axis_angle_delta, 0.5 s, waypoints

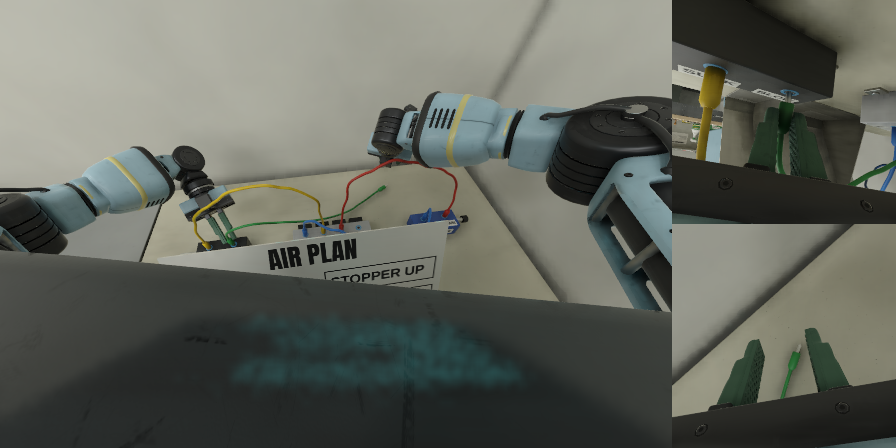R 649 -102 134, 59 -17 -79, -28 -96 0, 40. L 367 313 77, -62 -53 -58, 62 -78 4, 12. Base. Head 6 55. Camera 95 6 573, 57 6 -82, 10 -100 0

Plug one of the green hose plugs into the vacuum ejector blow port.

right position: 0.0 0.0 0.0
left position: 0.3 -0.1 -0.2; rotation: 0.47 -0.58 0.66 0.4; gripper: 0.0
base: 0.0 0.0 0.0
